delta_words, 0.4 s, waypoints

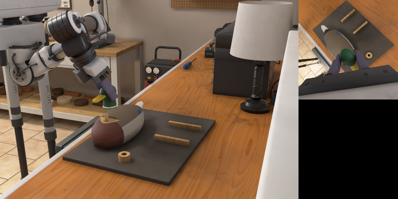R -116 313 950, 41 86 29, 59 -1 -81, 42. Base. Camera 1508, 0 33 94, 100 1 0

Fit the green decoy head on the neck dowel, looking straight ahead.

R left 12 down 6 away 8 ccw 6 close 6 B500500500
